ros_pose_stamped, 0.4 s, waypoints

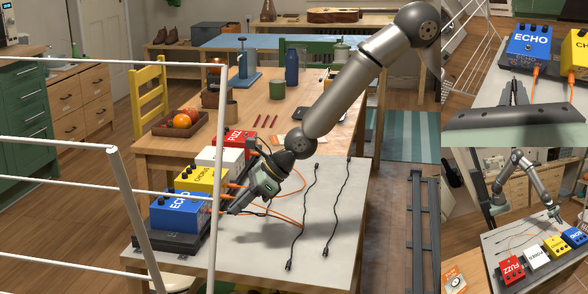R 353 -597 95, 24 -66 -71, -94 -33 -1, 11. Base. Camera 1487 -242 712, -88 -30 -36, -31 95 -4
pose: {position: {x: 0.3530, y: -0.5966, z: 0.0954}, orientation: {x: 0.755, y: -0.536, z: 0.311, w: 0.216}}
gripper: {position: 0.0106}
base: {forward: 0.0000, left: 0.0000, turn_left: 0.000}

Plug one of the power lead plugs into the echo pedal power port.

pose: {position: {x: 0.3466, y: -0.6124, z: 0.0733}, orientation: {x: 0.669, y: -0.640, z: 0.273, w: 0.260}}
gripper: {position: 0.0000}
